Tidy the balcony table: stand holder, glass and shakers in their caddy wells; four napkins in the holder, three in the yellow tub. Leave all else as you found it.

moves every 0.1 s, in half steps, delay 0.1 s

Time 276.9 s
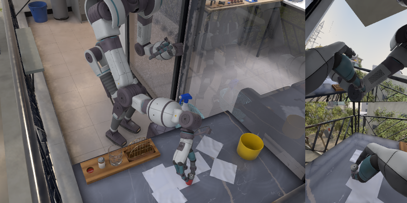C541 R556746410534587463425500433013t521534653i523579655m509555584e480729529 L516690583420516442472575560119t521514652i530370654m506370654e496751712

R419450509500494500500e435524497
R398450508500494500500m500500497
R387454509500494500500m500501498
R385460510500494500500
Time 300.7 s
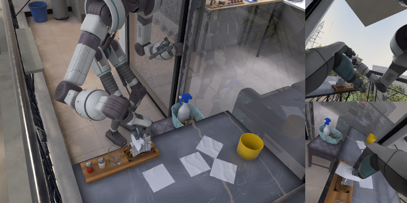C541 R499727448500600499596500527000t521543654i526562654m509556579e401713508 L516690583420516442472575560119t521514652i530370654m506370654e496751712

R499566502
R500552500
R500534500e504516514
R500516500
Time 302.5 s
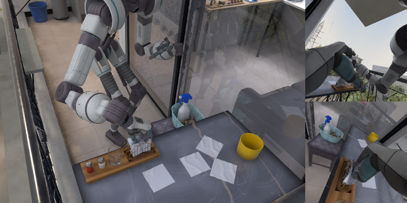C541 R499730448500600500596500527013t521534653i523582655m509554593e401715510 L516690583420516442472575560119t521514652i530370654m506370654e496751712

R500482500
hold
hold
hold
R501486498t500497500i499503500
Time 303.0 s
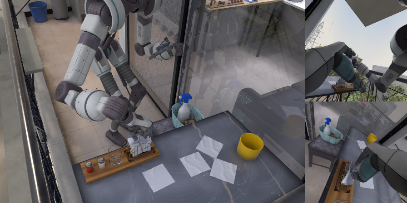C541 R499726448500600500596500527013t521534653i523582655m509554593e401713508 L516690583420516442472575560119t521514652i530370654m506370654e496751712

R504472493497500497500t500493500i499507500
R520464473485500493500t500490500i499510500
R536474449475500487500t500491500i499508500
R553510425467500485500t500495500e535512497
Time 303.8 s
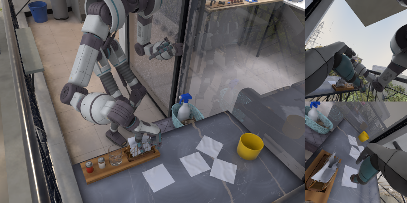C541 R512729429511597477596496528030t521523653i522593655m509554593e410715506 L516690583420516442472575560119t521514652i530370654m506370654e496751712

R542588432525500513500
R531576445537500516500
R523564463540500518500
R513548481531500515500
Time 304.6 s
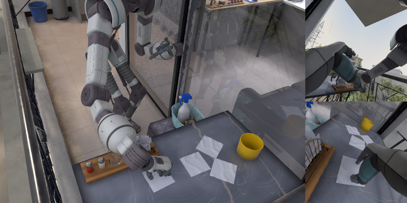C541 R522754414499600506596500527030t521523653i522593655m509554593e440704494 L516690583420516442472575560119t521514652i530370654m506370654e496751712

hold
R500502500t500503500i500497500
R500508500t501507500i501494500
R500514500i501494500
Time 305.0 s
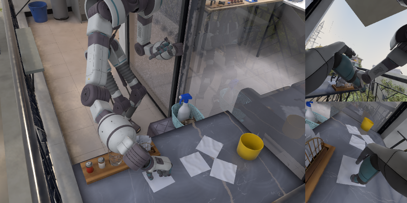C541 R522755414498600505596500527028t521524653i522591655m509554593e440704494 L516690583420516442472575560119t521514652i530370654m506370654e496751712

R500514500t500505500i501494500
R500508500t500504500i501494500
Ri500494500
Rt500504500i501493500
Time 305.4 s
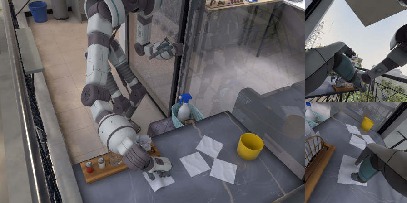C541 R522756414499600505596499527018t522531653i523585655m509554593e440705494 L516690583420516442472575560119t521514652i530370654m506370654e496751712

Rt500504500i501493500
R498510499t500504500i501493500
Rt500504500i501493500
Rt500504500i501492499
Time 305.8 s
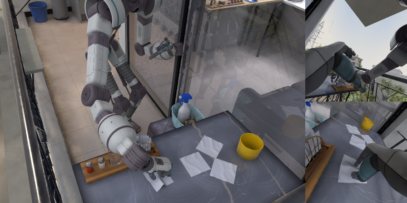C541 R522756414500600505596499527011t522535653i523579656m509554593e440705494 L516690583420516442472575560119t521514652i530370654m506370654e496751712

Rt499504500i501492499
R498508499t500504500i501493499
R498508499t500505500i501494500
Rt500505500i501495500
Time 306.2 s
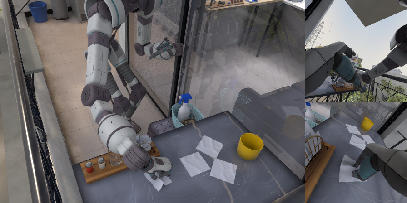C541 R522756414499600505596500527002t522540653i524571655m509554593e440705494 L516690583420516442472575560119t521514652i530370654m506370654e496751712

Rt499505500i500495500
Rt499505500i500494499
Rt500505500i501494499
Rt500506500i501495499
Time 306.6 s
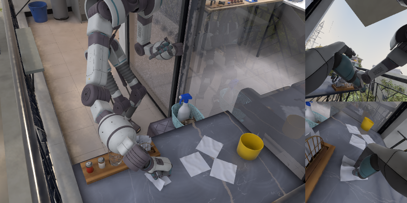C541 R522756414499600505596500527000t521546654i525566655m509554593e440705494 L516690583420516442472575560119t521514652i530370654m506370654e496751712

Rt500502499i500498499
Rt500507498i501493498m500500499
Rt501512496i502488496m500499496
Rt501514496i502488496
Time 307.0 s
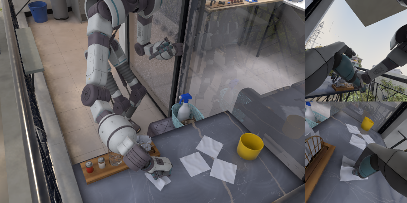C541 R522756414499600505596500527000t521546654i525565655m509554592e440705494 L516690583420516442472575560119t521514652i530370654m506370654e496751712

Rm500500496
Rm500500496
R500506500m500500496
R500494500m500500496
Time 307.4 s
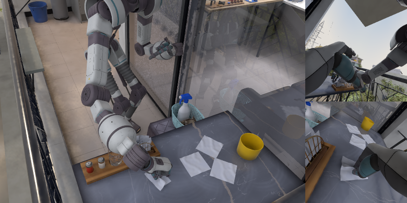C541 R522756414499600505596500527000t521547654i525566655m509554587e440705494 L516690583420516442472575560119t521514652i530370654m506370654e496751712

R499476502498500499500m500500496
R496444505493500496500m500500496
R492420512484500492500m500500496
R482410528471500486500m500501497
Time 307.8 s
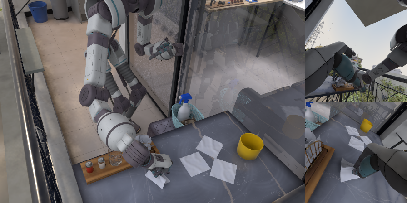C541 R522749415500600501596499527000t521547654i525566655m509554582e438705494 L517690583420516442472575560119t521514652i530370654m506370654e496751712

R473410542463500484500e401546543
R461410559469498485500m500502499e404542546
R454406569482500492500e417524535
R447406577498500499500
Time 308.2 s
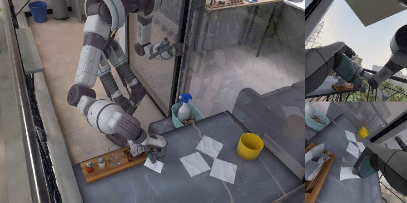C541 R516731423509597480596497528000t521547654i525566655m509555579e420712501 L516690583420516442472575560119t521514652i530370654m506370654e496751712

R444414585515500505500
R439434587526498511500
R438460591531498515500
R448506573529500514500
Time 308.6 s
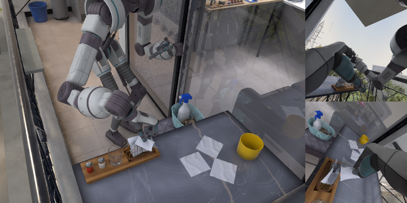C541 R505715440506599488596498527000t521547654i525566655m509556579e407710503 L516690583420516442472575560119t521514652i530370654m506370654e496751712

R468552544522500510500e483520526
R488580517e497530528
R497580503
R500570500
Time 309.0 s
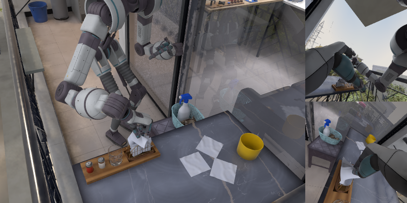C541 R499725448501600499596500527000t521547654i525566655m509556579e402713508 L516690583420516442472575560119t521514652i530370654m506370654e496751712

R499566502
R499560502
R500548500
R501528498
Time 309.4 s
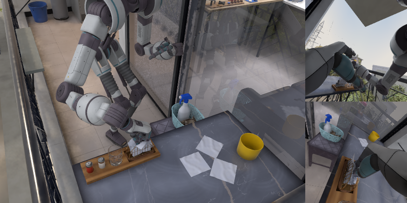C541 R499738448500600500596500527000t521547654i525566655m509556579e401717512 L516690583420516442472575560119t521514652i530370654m506370654e496751712

R500512500
hold
hold
hold
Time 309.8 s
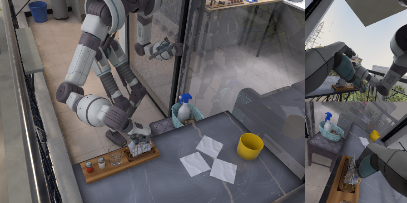C541 R499740448500600500596500527000t521547654i525566655m509556579e401718513 L516690583420516442472575560119t521514652i530370654m506370654e496751712

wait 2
R500498500t501506498i501495498m500499503
R500496500t500495499i499508500m500498509
R500494500t500488500i498516500m500499508
R500488500t500487500i498516499m499500508
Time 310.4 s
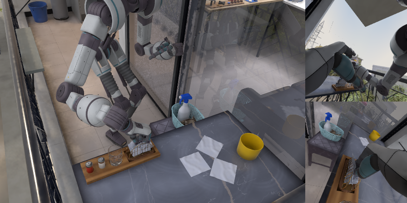C541 R499739448500600500596500527000t521545653i525569655m509554585e401718513 L516690583420516442472575560119t521514652i530370654m506370654e496751712

R500480500i499510499m500500503
R500462500t500497500i500503500m500500503
R500446500m500500503e506486483
R500436500e507482479
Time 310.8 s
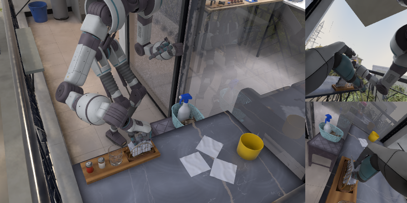C541 R499733448500600500596500527014t521534653i523582655m509554591e401716511 L516690583420516442472575560119t521514652i530370654m506370654e496751712

R500438500e507482479
R498452499
R500468500
R500486500
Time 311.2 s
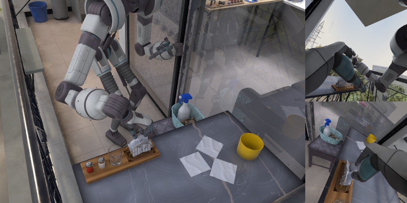C541 R499723448500600499596500527013t521534653i523582655m509554592e402713508 L516690583420516442472575560119t521514652i530370654m506370654e496751712

R500494500
hold
hold
R498500499t500504500i500496500
R496500499t500506500i500495500
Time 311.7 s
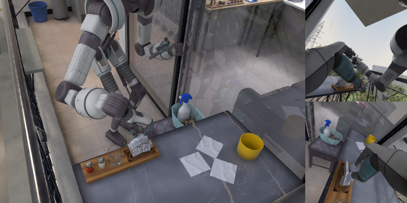C541 R499722448500600500596500527013t521534653i523582655m509554592e402713507 L516690583420516442472575560119t521514652i530370654m506370654e496751712

R495500496i500494500
R495500496t500505500i501494500
R495500496t500505500i501494500
R494502498t500505500i501494500
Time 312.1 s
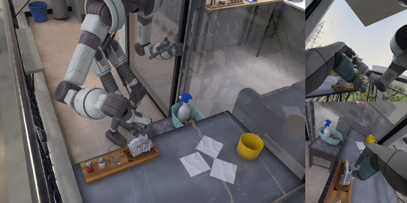C541 R498722448500600500596500527003t522541653i524574655m509554593e401712507 L516690583420516442472575560119t521514652i530370654m506370654e496751712

R496512499t500505500i501494500
R498524499t500505500i501494500
R500542500t500505500i501495500
R500554500t500505500i500496500
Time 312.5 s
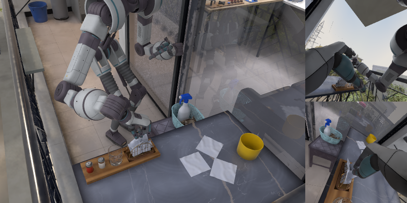C541 R497725448500600500596500527000t522547654i525567656m509554593e401713508 L516690583420516442472575560119t521514652i530370654m506370654e496751712

R500562500t500503499i500495499
R500560500t500507498i501492498m500500497
R500550500t500504499i501495499m500500496
R500534500t500506498i501493498m500500496
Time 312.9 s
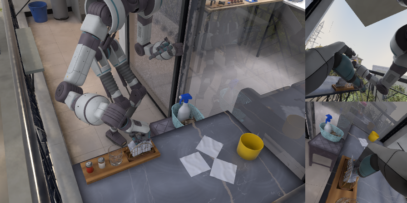C541 R497737448500600500596500527000t521549654i525565655m509554591e400716512 L516690583420516442472575560119t521514652i530370654m506370654e496751712

R500518500t501511497i502490497m500500496
R500504500t501512496i502488496m500500496
R500488500m500500496
R500474500m500500496e506496494
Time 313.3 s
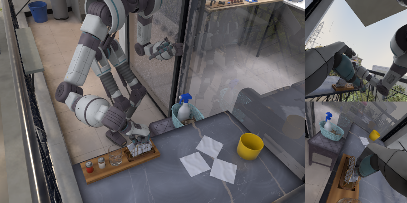C541 R497740448500600500596500527000t521549654i526564655m509554586e400718513 L516690583420516442472575560119t521514652i530370654m506370654e496751712

R502452501m500500496
R502438501m500500496
R500442500m500501497
R498460499m500501498
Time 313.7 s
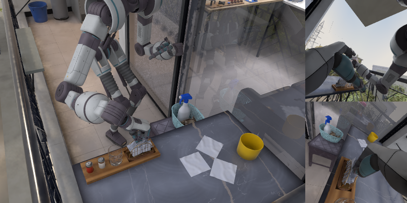C541 R497730448500600500596500527000t521549653i526564655m509555580e401716511 L516690583420516442472575560119t521514652i530370654m506370654e496751712

R500482500
R500492500
Rt500504499i499499499m500500502
R500500500m500499506
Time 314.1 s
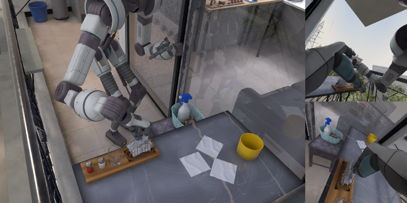C541 R497726448500600500596500527000t521549653i526564655m509556579e401714509 L516690583420516442472575560119t521514652i530370654m506370654e496751712

Rt500502500i500501500m500499508
Rm500499508
Rt501504499m500500506
Rm500500504
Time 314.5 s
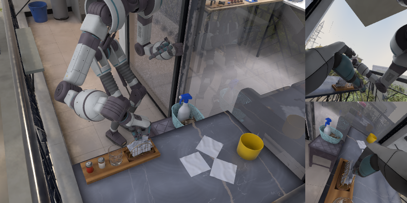C541 R497726448500600500596500527000t521547654i525564655m509554588e401714509 L516690583420516442472575560119t521514652i530370654m506370654e496751712

Rm500500503
Rt500503499
Ri500502501
Rm500500501
hold
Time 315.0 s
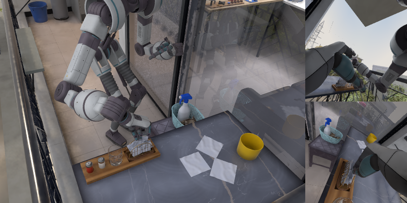C541 R497726448500600500596500527000t521548654i525565655m509554592e401714509 L516690583420516442472575560119t521514652i530370654m506370654e496751712

Rt500504499i500499500
hold
Rm500500499
Rt501504499i501497499m500500498
Rt501504499m500500497
Ri500496499m500500497
Rt501505499m500500497
Rt500504499m500500497
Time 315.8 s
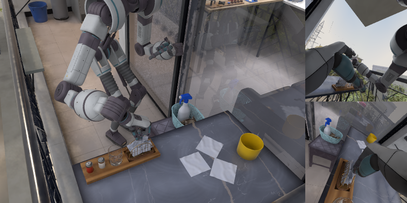C541 R497726448500600500596500527000t521550654i525566656m509554589e401714509 L516690583420516442472575560119t521514652i530370654m506370654e496751712

Rt500502499i500498499m500500499
Rt500501499i500499500m500500502
Rm500500503
Ri500502500m500500503
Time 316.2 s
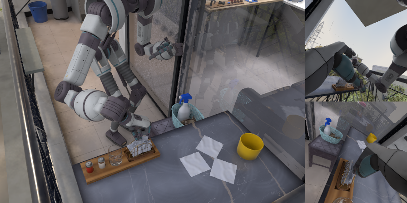C541 R497726448500600500596500527000t520548654i525564655m509554589e401714509 L516690583420516442472575560119t521514652i530370654m506370654e496751712

Rt501504499i501499500
Rm500501500
Ri500501500m500501500
Ri500499499m500500499
hold
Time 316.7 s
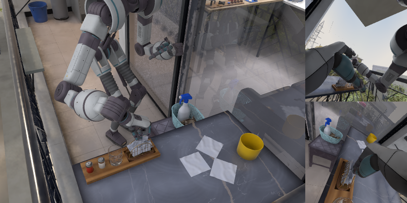C541 R497726448500600500596500527000t521549653i526565655m509555591e401714509 L516690583420516442472575560119t521514652i530370654m506370654e496751712

Rt501502499i500502500
Rt500502499m500500501
Rm500500502
Rt500503499i500502500
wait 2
Rm500500499
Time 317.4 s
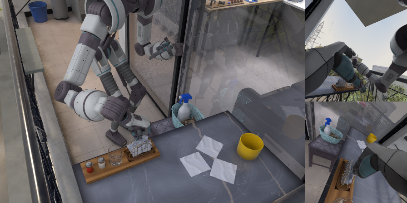C541 R497726448500600500596500527000t521547653i526563655m509554591e401714509 L516690583420516442472575560119t521514652i530370654m506370654e496751712

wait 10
Ri500503501
hold
hold
R502488501500502500500t501505498i501498499m500500499
R506476500501506498500t500500499i500502500
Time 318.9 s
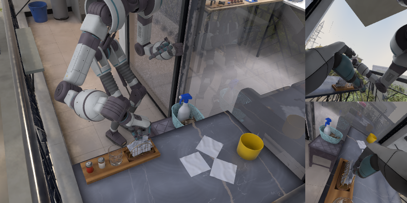C541 R497726448500600500596500527000t521548653i526566656m509554591e401714509 L516690583420516442472575560119t521514652i530370654m506370654e496751712

R525460496498522493500t500486501i497516502m500500501
R547458491498542487500t500474501i496527502m500500502
R575464489496558480500t500475500i496528501m500500502e539544528
R595480487495568477500t500485499i497520498e554560539
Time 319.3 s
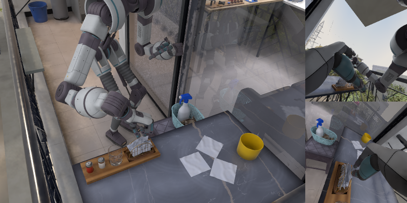C541 R504719446506600499600494508017t521531654i524582658m509554592e405717510 L516690583420516442472575560119t521514652i530370654m506370654e496751712

R608496486496572475500i499508497m500500501e570570549
R615506484494574475500e583572555
R620514483494574475500t501500500e601574563
R621522484494574475500e621572572
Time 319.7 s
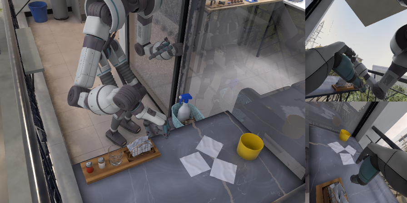C541 R523718443517598492592481466032t521521653i522594655m509554593e416727517 L516690583420516442472575560119t521514652i530370654m506370654e496751712

R624534482496572480500i500499500e642564575
R622550482500568487500e654550575
R616568482508560496500t500501500i499499500
R605582482515550505500
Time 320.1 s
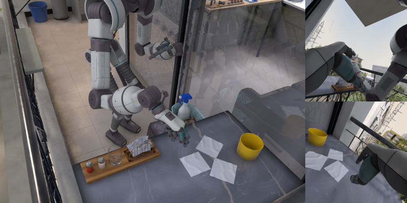C541 R547724439523595482563471428032t521522653i522594654m509554593e442739530 L516690583420516442472575560119t521514652i530370654m506370654e496751712

R588596483523536514500
R570602485529522520500
R544594487527512520500
R528576492522504516500
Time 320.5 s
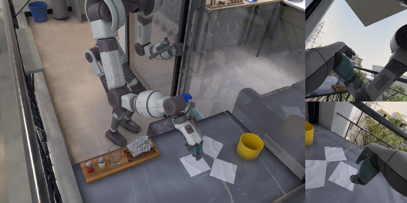C541 R564742436513599492543487411031t521522653i521594655m509554593e467737534 L517690583420516442472575560119t521514652i530370654m506370654e496751712

R510554495511502510500
R504534499
R500520500
R499508502
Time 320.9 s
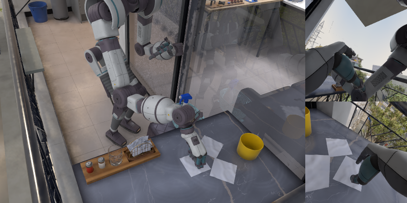C541 R567754435505600502541500409031t521522653i521594655m509554593e473734532 L516690583420516442472575560119t521514652i530370654m506370654e496751712

R500500500
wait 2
R500504500t500503500i500497500
R500512500t500504500i501495500
R500516500
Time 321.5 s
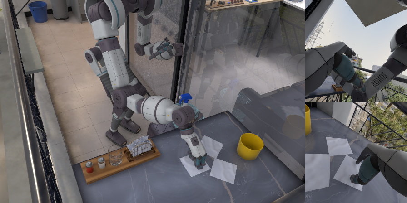C541 R567755436505600502542499409030t521523653i522593655m509554593e473734533 L516690583420516442472575560119t521514652i530370654m506370654e496751712

R500512500t500503500i501496500
Rt500503500i500496500
Ri500496500
R500506500t500504500i500496500
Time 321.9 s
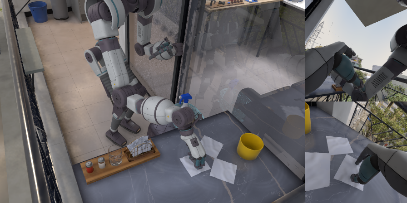C541 R567756436505600502542500409025t521526653i523588655m509554593e473734533 L516690583420516442472575560119t521514652i530370654m506370654e496751712

R500508500i500496500
Rt500504500i500496500
Rt500504500i501496500
R501510498t500504500i501495500
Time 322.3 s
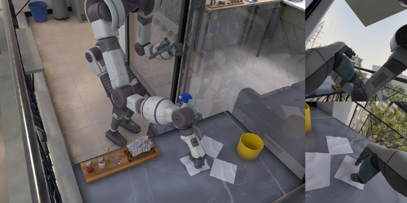C541 R567756436505600502542500409020t522528653i523583655m509554593e473735533 L516690583420516442472575560119t521514652i530370654m506370654e496751712

Rt500504500
Rt500505500i500495500
R500508500i500495500
Rt500505500
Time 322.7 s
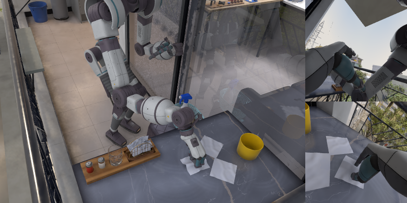C541 R567756436505600502542500409015t522531653i524579655m509554593e473734533 L516690583420516442472575560119t521514652i530370654m506370654e496751712

R500510500t500505500i501495500
Rt500505500i501495500
Rt500505500i501495500
Rt500505500i501494500
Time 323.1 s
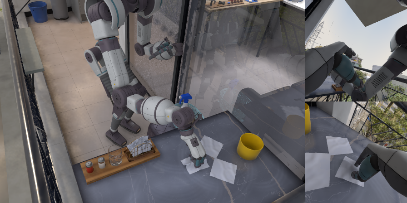C541 R567756436505600502542499409007t522536653i524574655m509554593e473734533 L516690583420516442472575560119t521514652i530370654m506370654e496751712

Rt499505500i500494500
Rt499505500i500494500
Rt500505500i501493499
Rt500506500i501493499
